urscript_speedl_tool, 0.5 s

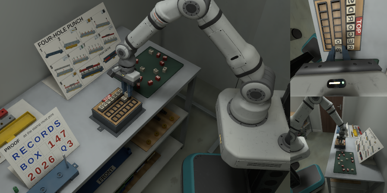R -70 1094 979, -1 98 -17, -77 10 63, 21. Base. Camera 1948, 1 75 66, 100 -1 0

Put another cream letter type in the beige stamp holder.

speedl(in_tool([0.002, 0.000, 0.010, 0.00, 0.00, 0.00]), a=5)
rq_move(255)
set_base([0.000, 0.000, 0.000])
